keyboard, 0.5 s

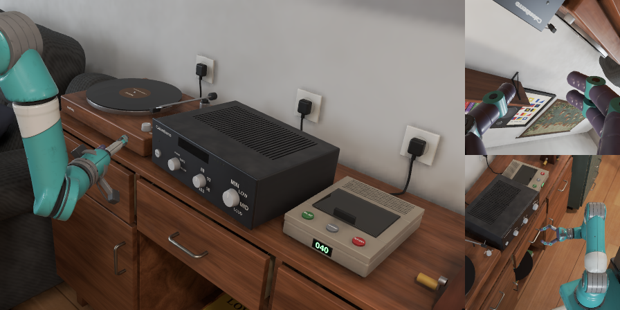R -219 459 932, 21 2 98, -75 65 15, 45, tips 0 -31 122, 10 28 123, -10 28 123. Camera 603, 4 44 90, 100 -8 0

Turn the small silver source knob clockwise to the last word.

> d29 f57 w30 k22 e26 l36 x5 thumb 0 7 0 index 0 -1 0 middle 0 -1 0
